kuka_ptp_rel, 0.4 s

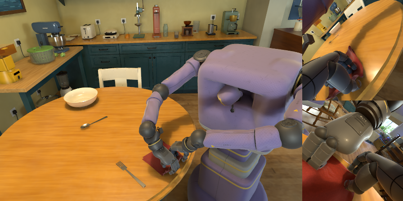R joints 75 18 -72 59 98 -68 -65, 586 -75 23, 0 0 -100, -8 100 0, 28, tips 17 18 105, 26 62 106, 7 62 106. L joints 91 7 -106 77 99 -36 -23, 500 -81 22, 1 0 -100, -7 100 0, 29, tips 17 -18 105, 26 -62 106, 7 -62 106. Torso joints 269. Camera 1027 314 699, -59 -64 -49, -72 69 -4

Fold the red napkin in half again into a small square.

R: PTP_REL {A1 1.23, A2 -0.45, A3 0.17, A4 1.28, A5 -0.32, A6 -0.66, A7 2.34}
R: GRIP(28.0)
L: PTP_REL {A1 2.12, A2 2.06, A3 -0.09, A4 3.06, A5 0.55, A6 -0.42, A7 0.99}
L: GRIP(28.1)
